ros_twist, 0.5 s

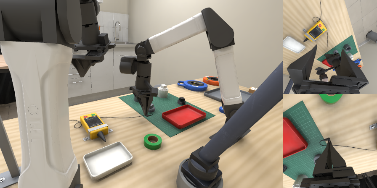R 296 -61 44, -7 6 -100, 22 98 4, 2. L 404 126 220, 15 -23 -96, 67 -69 27, 75. Camera -121 280 352, 74 -55 -39, -58 -81 5

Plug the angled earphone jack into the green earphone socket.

right_twist: {linear: {x: -0.017, y: 0.079, z: 0.079}, angular: {x: 0.51, y: 0.63, z: -0.56}}
right_gripper: {position: 0.000}
left_twist: {linear: {x: -0.074, y: -0.093, z: 0.031}, angular: {x: -0.01, y: 0.01, z: -0.33}}
left_gripper: {position: 0.018}
